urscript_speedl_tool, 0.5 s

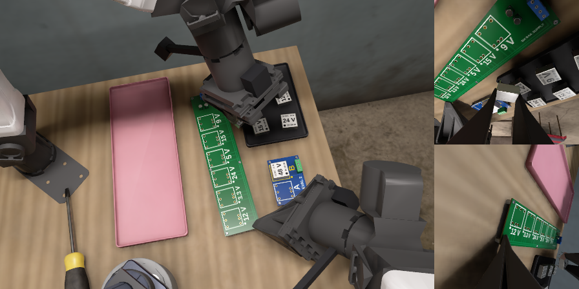R 16 543 112, -61 62 49, -53 -78 34, 0. L -13 502 280, 28 92 -27, 69 1 72, 24. Camera 562, -8 91 41, 100 9 0

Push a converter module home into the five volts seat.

speedl(in_tool([0.000, 0.000, 0.000, 0.00, 0.00, 0.00]), a=5) # right
rq_move(255) # right
speedl(in_tool([-0.009, -0.117, 0.020, 0.47, -0.19, 0.96]), a=5) # left
rq_move(208) # left
